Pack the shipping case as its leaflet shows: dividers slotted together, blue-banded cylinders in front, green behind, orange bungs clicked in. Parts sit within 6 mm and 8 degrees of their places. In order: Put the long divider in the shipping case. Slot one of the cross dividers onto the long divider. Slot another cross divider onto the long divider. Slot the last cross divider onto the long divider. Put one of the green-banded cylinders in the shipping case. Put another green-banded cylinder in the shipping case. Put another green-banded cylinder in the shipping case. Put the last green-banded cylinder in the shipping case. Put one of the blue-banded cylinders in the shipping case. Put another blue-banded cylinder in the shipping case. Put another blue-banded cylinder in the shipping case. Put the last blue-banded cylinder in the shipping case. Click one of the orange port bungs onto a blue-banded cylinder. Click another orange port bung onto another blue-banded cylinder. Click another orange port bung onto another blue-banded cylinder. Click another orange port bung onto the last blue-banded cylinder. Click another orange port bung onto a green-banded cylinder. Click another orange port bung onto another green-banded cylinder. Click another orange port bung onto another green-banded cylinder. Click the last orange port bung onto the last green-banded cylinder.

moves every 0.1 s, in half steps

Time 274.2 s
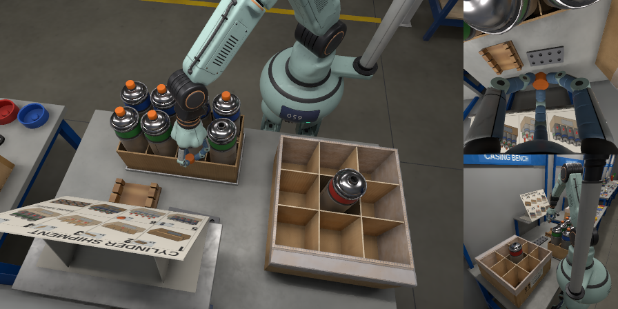C562 R469686350490598483561492421022t500482646i516510646m483510646e529576402

R562434577
R567450579502504496500
R566468578
R561482574503502499500
R549492559503502499500
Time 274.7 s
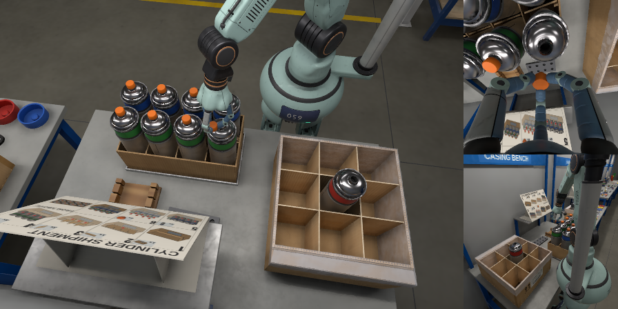C562 R485676369490598483559492419022t500482646i516510646m483510646e548563419

R534498540
R516500522
Rt500506497i494496496m508494496
hold
hold
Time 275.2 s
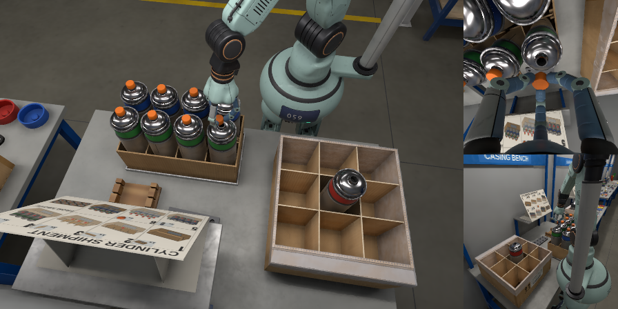C562 R489676375491598484558492419022t500481646i517509645m483509646e552562423

Rt500507497i493496497
hold
hold
R505512507
R508524515502500501500
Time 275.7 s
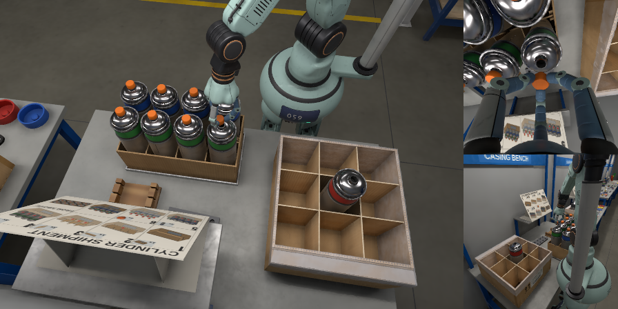C562 R490677375491598484558492419022t500481646i517509646m483510646e552562423

R506526514
R504522509502500501500
R503520504
R502518501
hold
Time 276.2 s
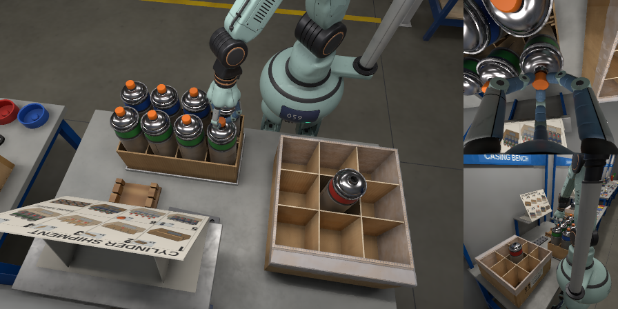C562 R491683377490598485558494419022t500481646i517509646m483509646e550562421

hold
Rt500509496i491495496m509493495
Rt500510496i490495495m511492494
Rt500508497i492496497m509494496
Rt500503499i497499499m503498499
Rt500499500i501501500m499501500
R501498498t500496500i503502500m497502500
Rt500495500i505502500m496502500
R498498499i504502500
R498496499t500497500
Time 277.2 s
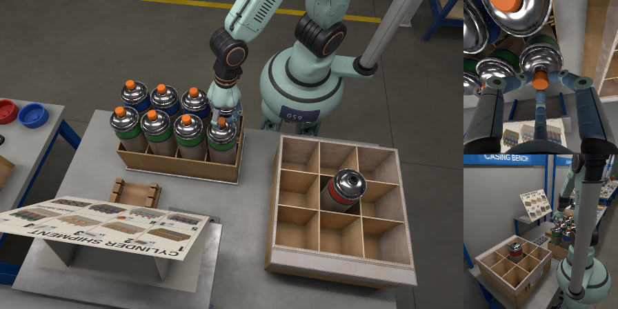C562 R491683377490598485558494419031t500476646i521511646m479512646e550562421

R500490500t500498500m498501500
R500484500i501501501
R500478500t500499500i501501501m499501500
R502478501
R500486500
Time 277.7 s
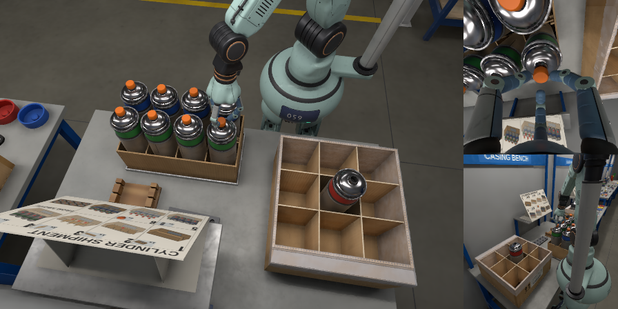C562 R491678377490598485558494419036t500474646i522513647m478513646e553561423

R500496500
hold
hold
R500500500504500497500t500505500i495497500m505497500
R498500499507500495500t500511500i490494500m510494500
R496500498507500495500t500511500i489494500
